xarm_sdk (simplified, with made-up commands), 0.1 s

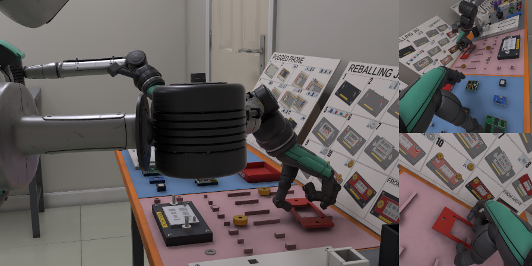R 668 9 13, 0 1 -100, 99 -12 0, 35, tips 15 12 111, 16 81 111, 6 43 74, -10 40 66, -21 39 60. L 478 321 89, 0 -30 -96, -63 75 -23, 96, tips 15 12 123, 21 -106 124, 4 -106 125, -13 -107 122, -28 -104 102. Base. Camera 276 -734 335, 24 95 -21, 97 -25 0
right.set_servo_cartesian([667.8, 9.0, 13.4, 180.0, -0.3, 83.1])
right.set_gripper_position(307)
right.move_thumb(15.4, 12.3, 110.7)
right.move_index(15.7, 80.7, 111.3)
right.move_middle(6.3, 43.3, 73.9)
right.move_ring(-9.7, 40.1, 66.2)
right.move_little(-21.1, 39.1, 59.5)
left.set_servo_cartesian([478.3, 320.8, 89.5, -166.4, -10.7, -142.6])
left.set_gripper_position(850)
left.move_thumb(15.1, 12.0, 123.1)
left.move_index(21.1, -105.7, 124.2)
left.move_middle(4.0, -106.2, 125.3)
left.move_ring(-12.5, -106.9, 121.6)
left.move_little(-28.1, -104.4, 102.2)
base.move(0.0, 0.0, 0.0)

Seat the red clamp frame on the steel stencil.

right.set_servo_cartesian([668.1, 9.1, 3.9, 180.0, -0.4, 83.1])
right.move_thumb(15.3, 11.7, 111.1)
right.move_index(15.7, 79.9, 110.6)
right.move_middle(6.3, 43.9, 73.4)
right.move_ring(-9.8, 40.1, 66.2)
right.move_little(-20.9, 39.0, 59.6)
left.set_servo_cartesian([478.2, 320.6, 89.2, -166.4, -10.7, -142.6])
base.move(0.1, 0.0, 0.0)
